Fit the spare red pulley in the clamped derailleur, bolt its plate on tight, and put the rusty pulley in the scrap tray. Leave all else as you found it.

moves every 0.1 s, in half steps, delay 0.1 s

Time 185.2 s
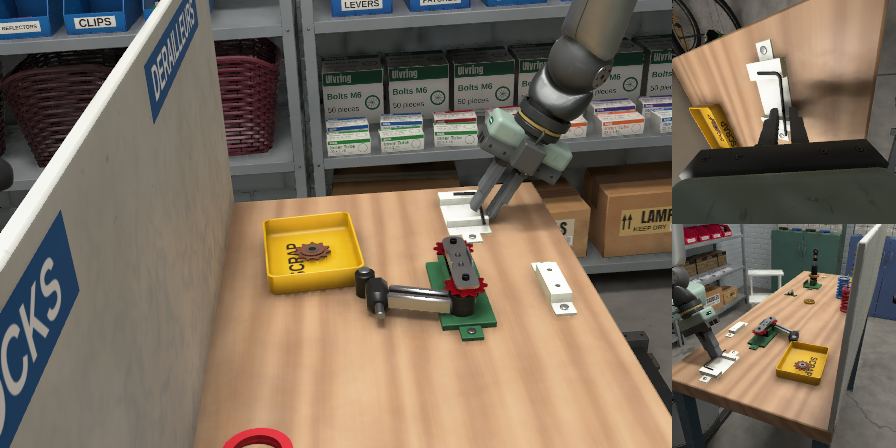C527 R540631508450587502586550495014e594498476

hold
R500500500500500500486
hold
hold
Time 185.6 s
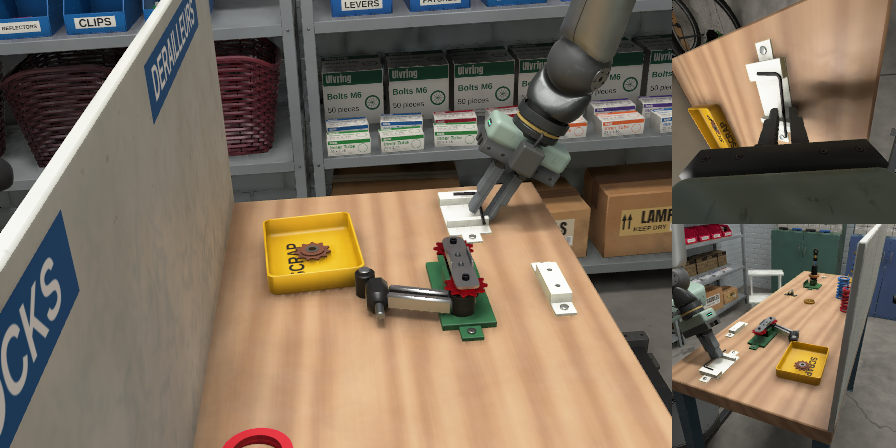C527 R540630508450586503586550495003e594498476

hold
hold
hold
R499488498499500498500
R498476494497500497500
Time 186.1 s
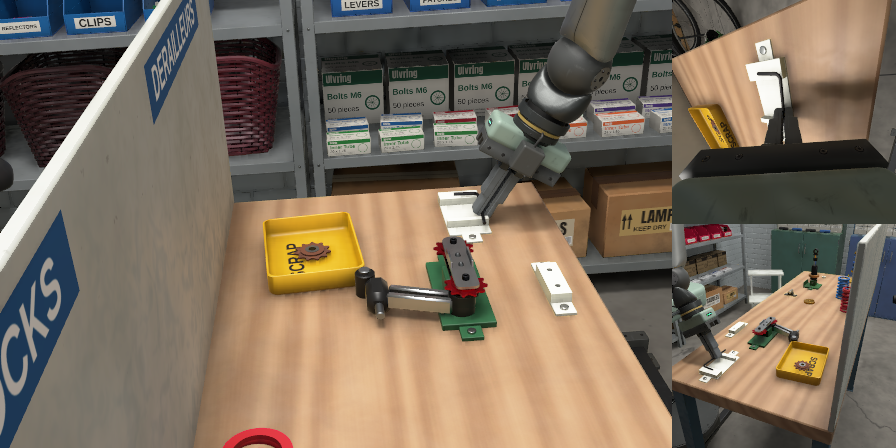C527 R539629508450587502587550495003e595497476

R499466488494500493500
R495462481491500490500e541478499
R492458477490500486500e531482477
R491460467487500481500e513490455
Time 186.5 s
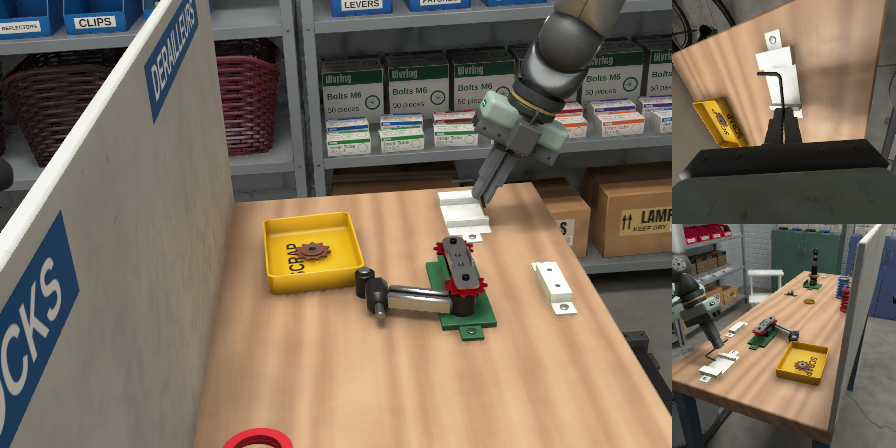C527 R538621504457590497590543493003e603493475

R493462458483500476500e498496445
R494464454481500474500e491500451
R490458445477500469500e487506460
R484448426470502458500
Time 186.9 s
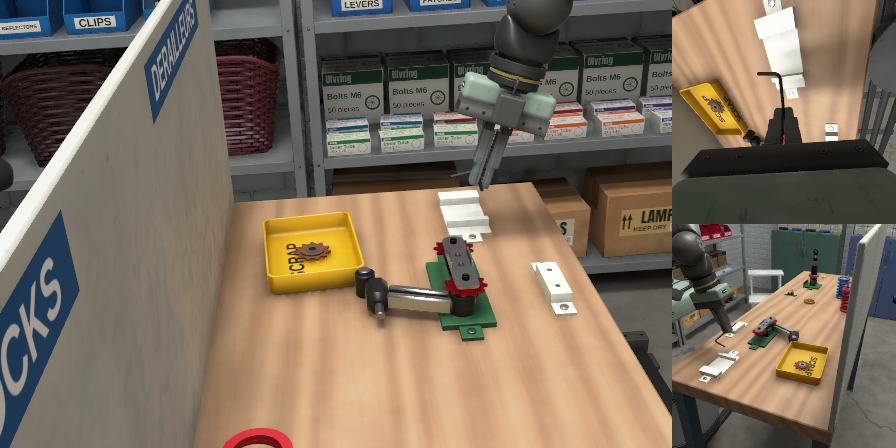C527 R536612493475595483597523488003e602492464

R485450413470502448500
R484466409473502445500
R480482410479502445500
R480492408484502446500
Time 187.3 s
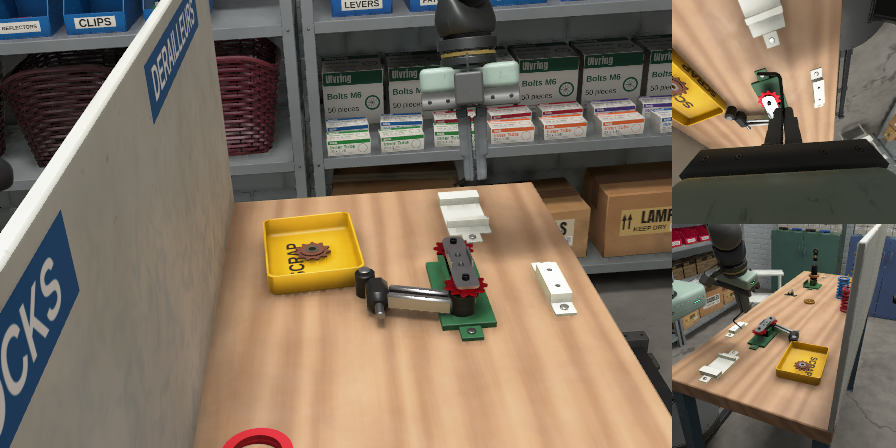C527 R532604474513593465597481485003e591500457

R480496410490502445500
R481498414498500445500
R481500414502496444500
R482502416505496441500
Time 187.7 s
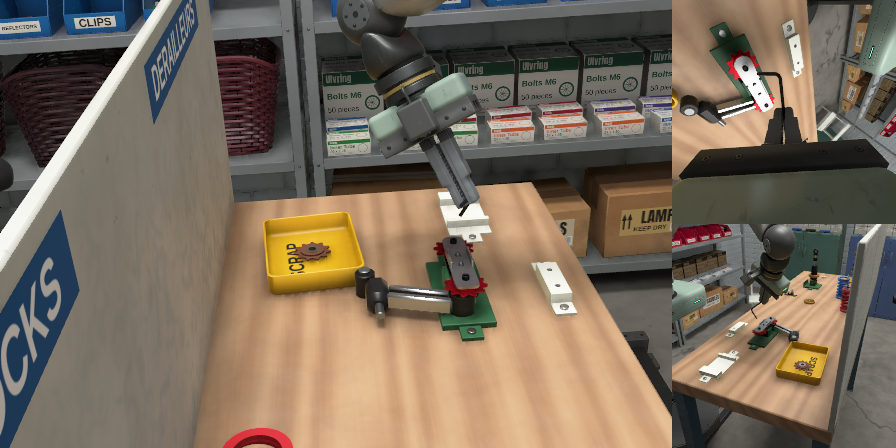C527 R527603452555575464577438486003e575516450

R482510426508496444500e432598485
R487522441507496457500e445590494
R490530455507496465500e453578517
R493530465505498472500e460560552
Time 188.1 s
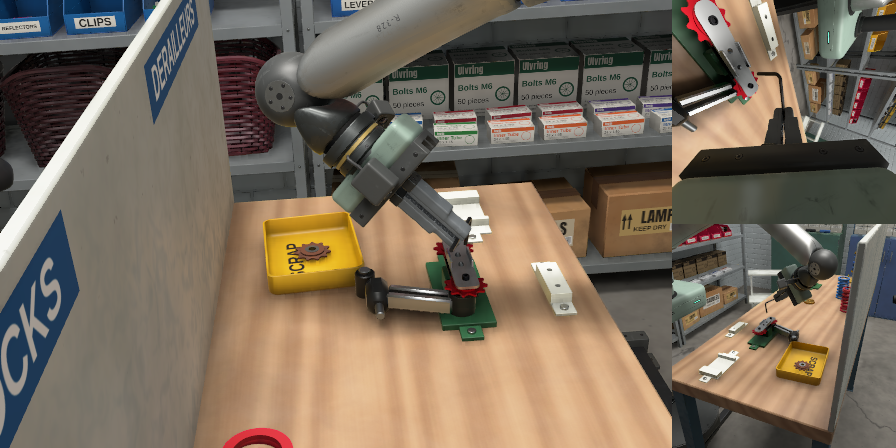C527 R525607441576558470556418484003e562536448

R494524477503498479500e469546577
R494512487501500489500e480530565
R496504493e492510531
hold
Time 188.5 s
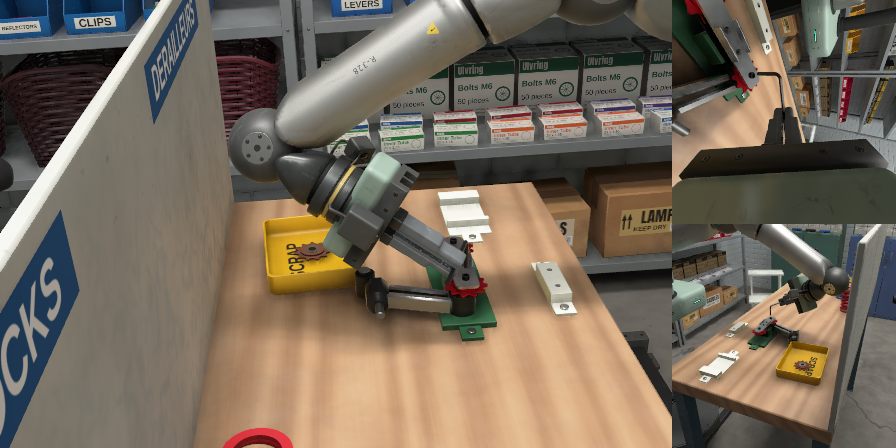C527 R524610438582550471547414483003e558543460

hold
R500502500
R500506500
R500510500
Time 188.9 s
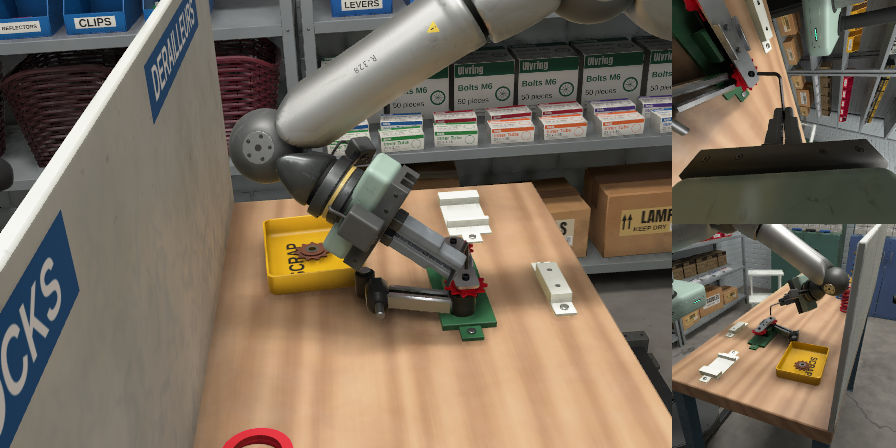C527 R524611437581550471548414483003e558543460

R498510501
R498510501500504500500
R496508501500508500500
R494504502500512500500
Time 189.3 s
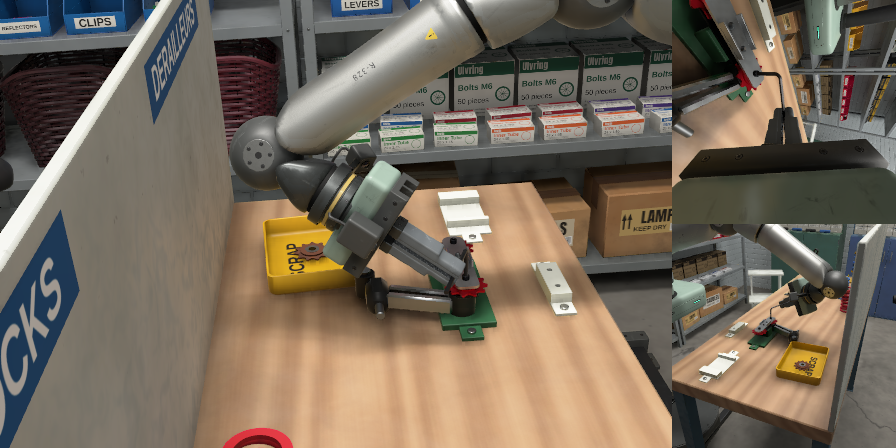C527 R523613438581550469547414482003e557544461

R492504502500514500500
R494502502500512500500
hold
R498500501501502502500
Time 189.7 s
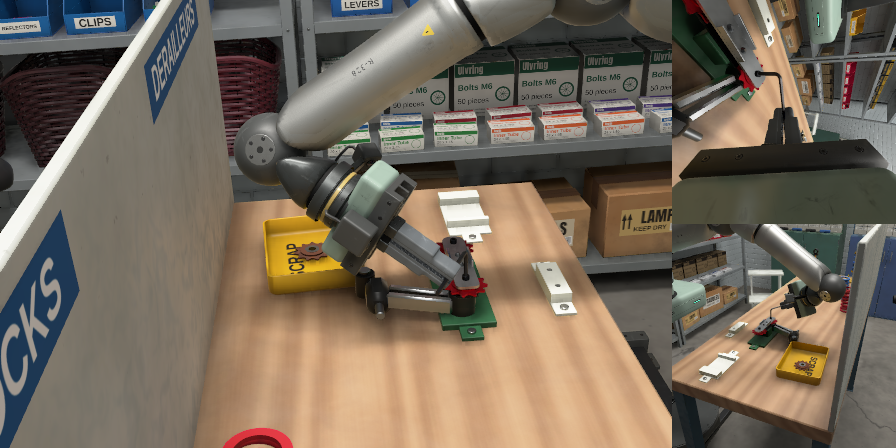C527 R522613438578550463545414478003e557543463

hold
hold
R496500501500506500500
R493500504500512500500
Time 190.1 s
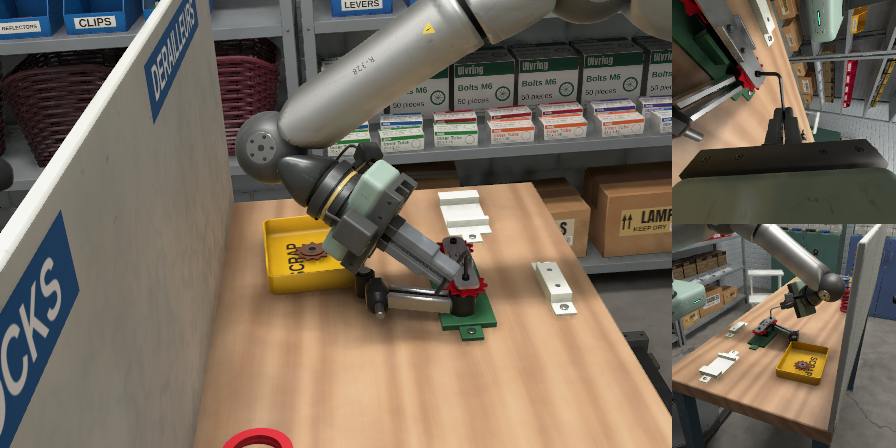C527 R522613438577550461545414476003e557543463

R489500505500522500500
R484500508500530500500
R482500511501534502500
R483502513501536502500
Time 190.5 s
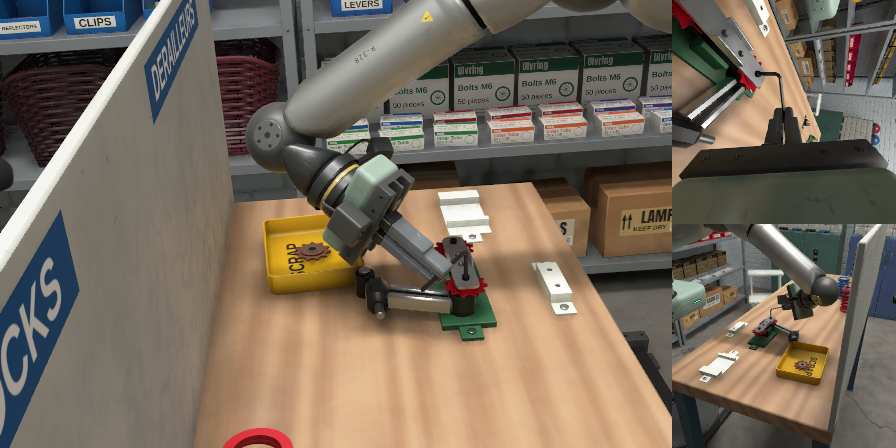C527 R519613440565550443537413467003e559540468

R483500515502536501500
R484502517502536501500e517472533
R486500516501536502500
R486500518500536500500
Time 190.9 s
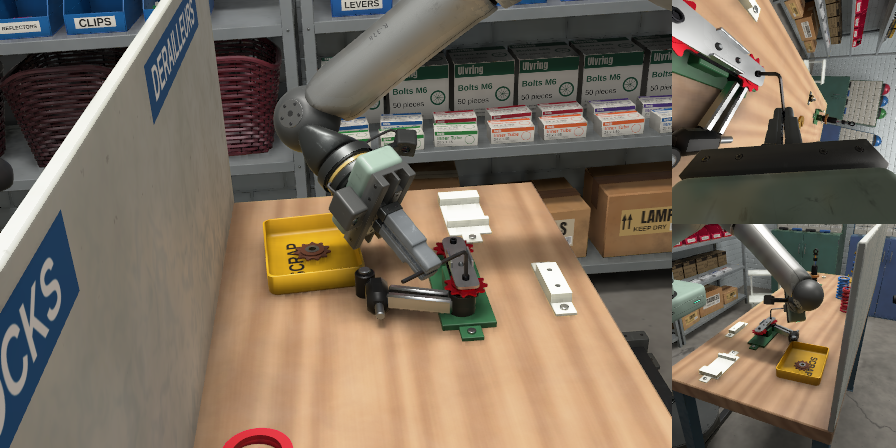C527 R516613442549550428528413459003e562534475

R487502520502536499500
R489502522502538499500
R490500523502538501500
R492500523502536501500
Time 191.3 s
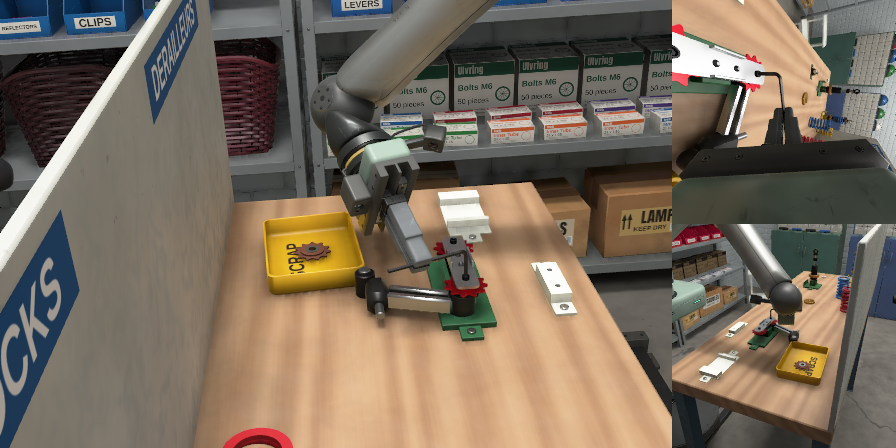C527 R514613446524550417514413452003e567527479

R494502524502536499500
R495502526502536499500
R497502528504536499500
R499502527504538499500
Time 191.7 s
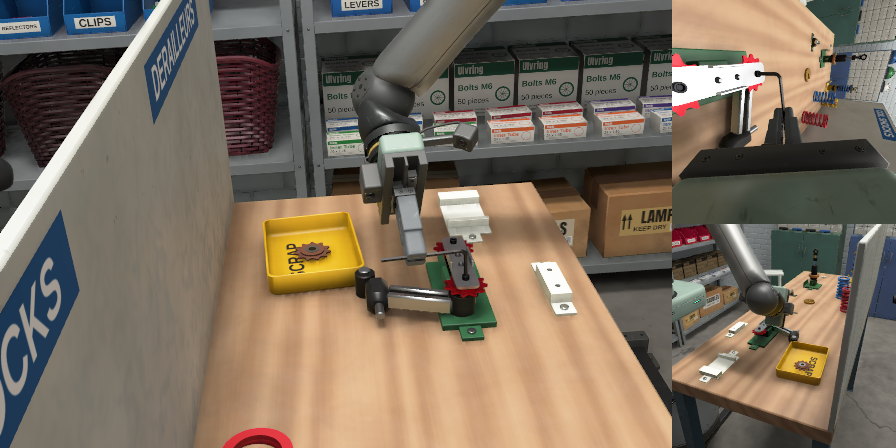C527 R513613449503550413502413450003e572520482

R501500529502538499500
R503500528501536498500
R506502530503536497500e530468513
R508500529503536497500
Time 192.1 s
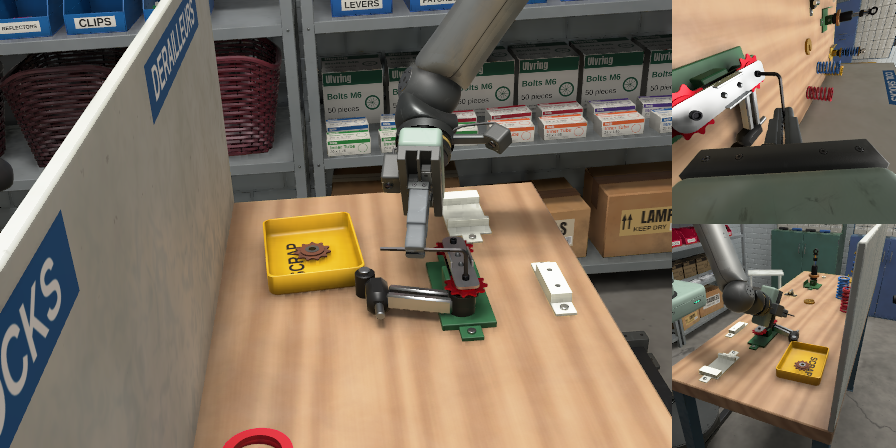C527 R513613453478550416488413452003e579513484

R510500528501536498500
R511500526501534498500
R511502524501524498500
R511502520501516496500
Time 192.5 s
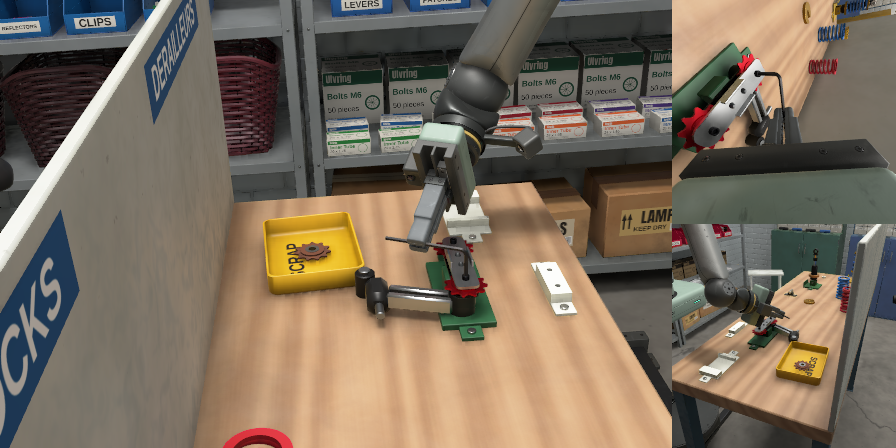C527 R514613456459549423478413456003e584508485

hold
hold
hold
R503502503501490498500
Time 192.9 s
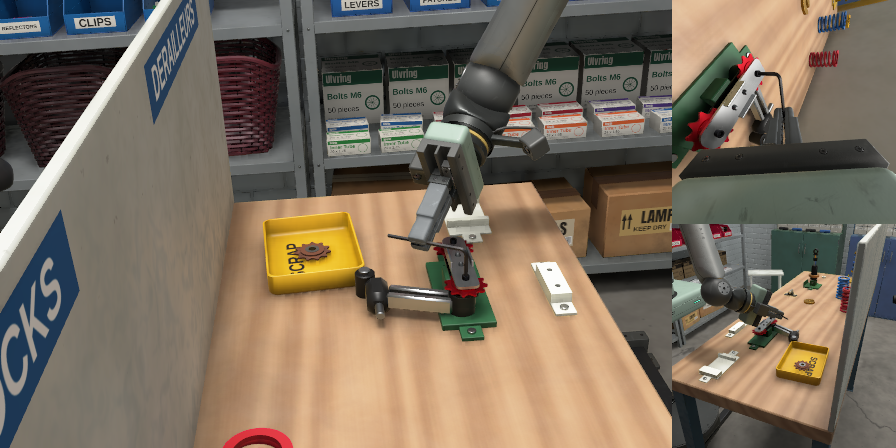C527 R514613456457549424476413457003e585507485

R499500496501480498500
R497500490501474498500
R497498488502474499500
R498496492
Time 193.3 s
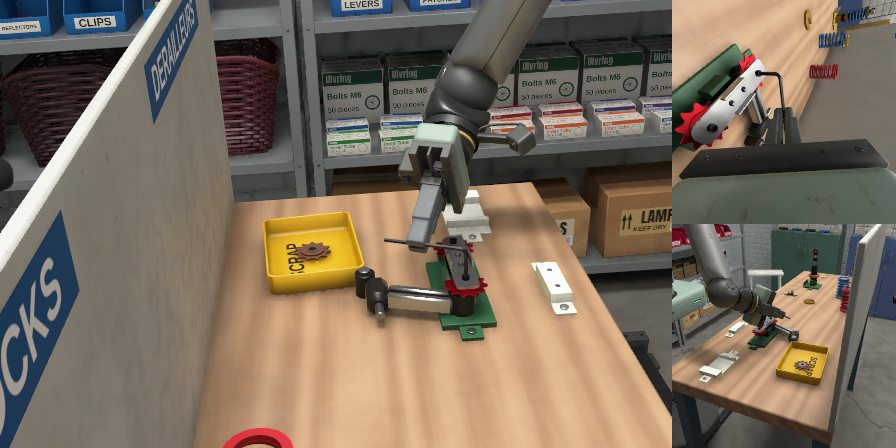C527 R514613455471551419483414452003e581510484

R499494496500496500500
R499490498
R500490500
R502492499
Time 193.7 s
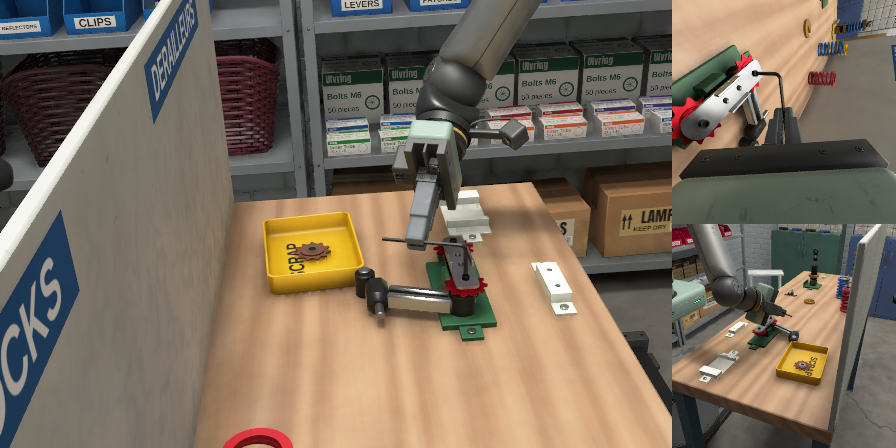C527 R514611454472551418483414452003e582510484

hold
hold
hold
R500490500500498500500
R501478502500494500500
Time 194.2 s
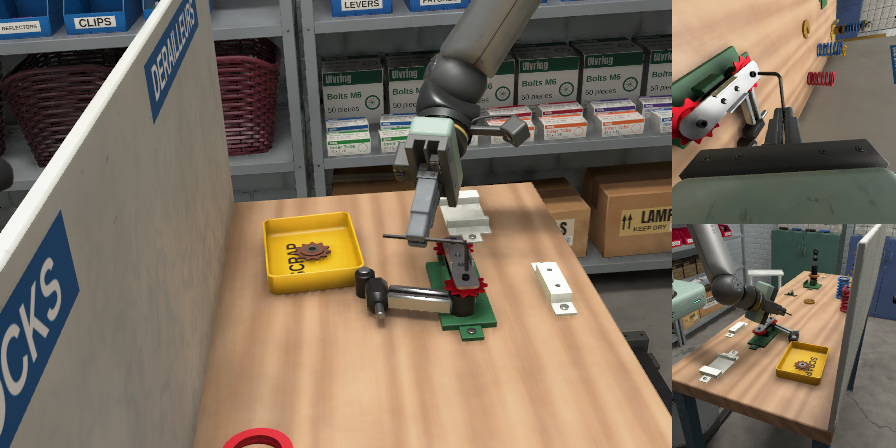C527 R514610454472551418483414452003e582509483

R501476504501476502500
R504480507502454501500
R506490513504432499500
R508498521504416501500
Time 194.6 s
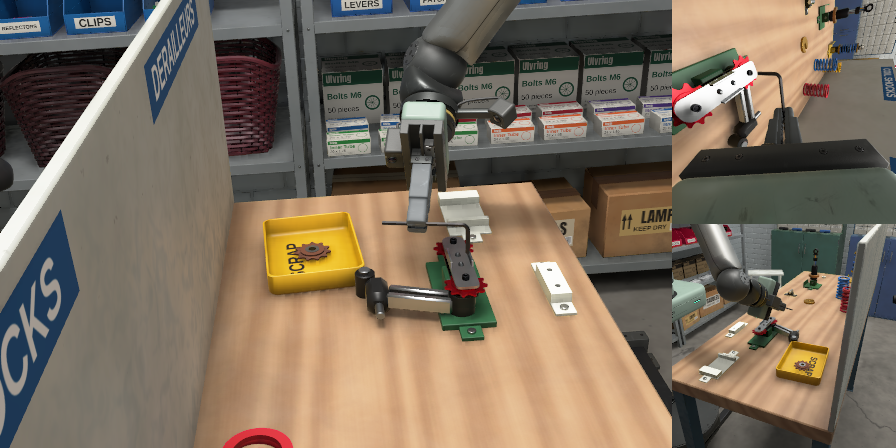C527 R515606456500552415501415448003e577514484

R507510525502412501500
R509516525503416503500
R507518519503436503500
R503518512501460502500
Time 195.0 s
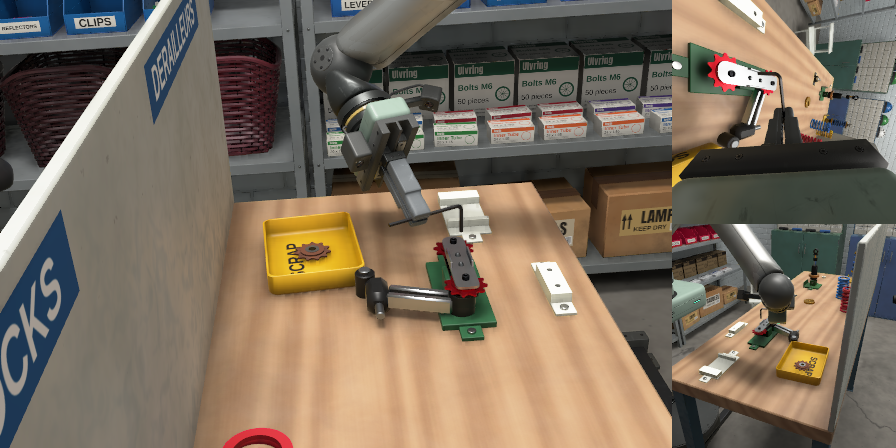C527 R516608461544555429530416454003e565531482

R502512506500480500500
R501506502
hold
hold
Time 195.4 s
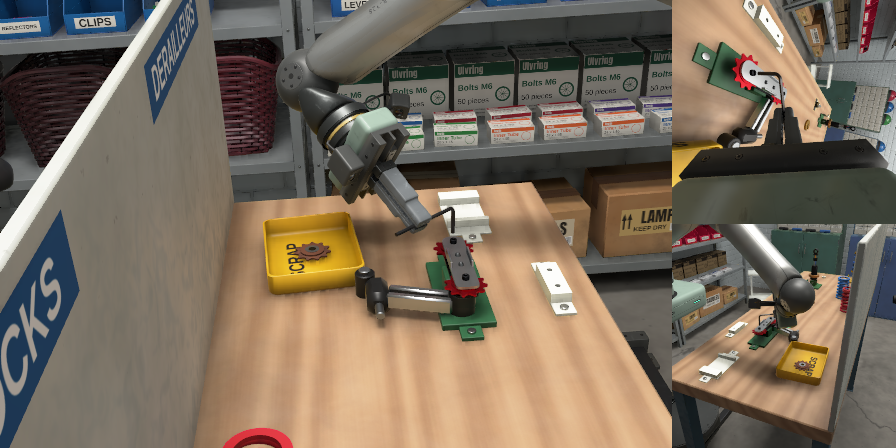C527 R517610462553555435536416459003e563535481

hold
R500506500
R500510500
R498510501500502500500
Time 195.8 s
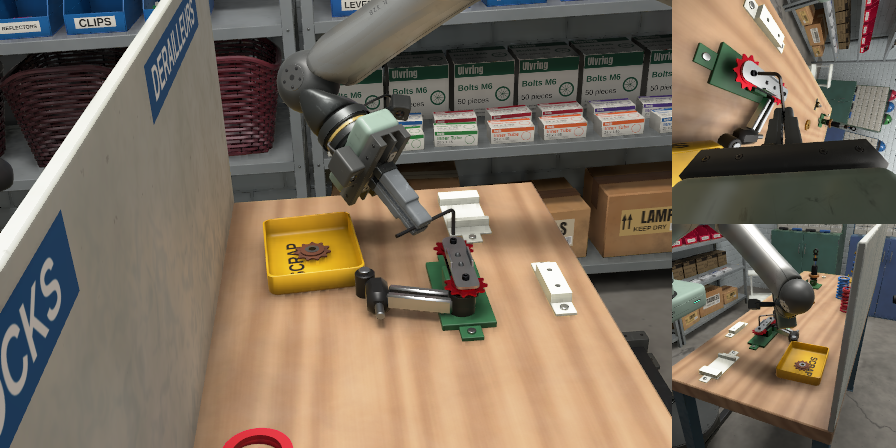C527 R516612462553555435536416459003e562535481

R499508502500506500500
R497508503500510500500e504498514
R495506505500512500500
R495504505500512500500
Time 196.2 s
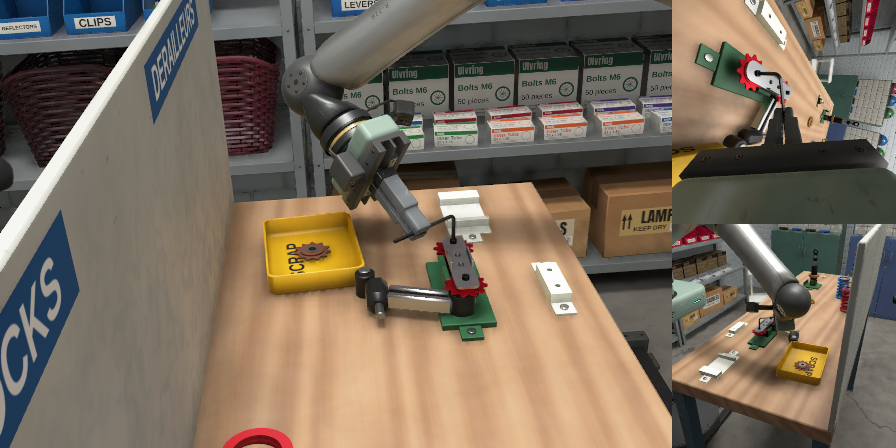C527 R516613463548554432533416456003e563535484

R495502505500512500500
R497500503501508502500
hold
hold
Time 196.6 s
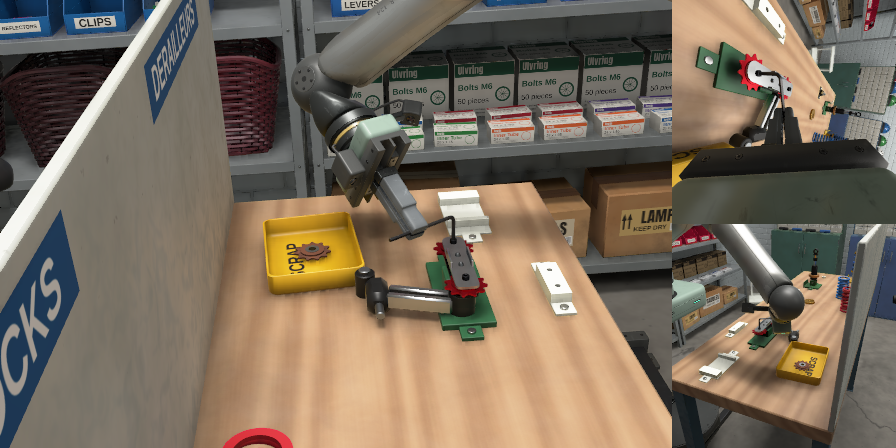C527 R515613463544555429530416454003e564534484

R499502502500506500500
R495502505500512500500
R492500510500522500500
R491500515501530502500
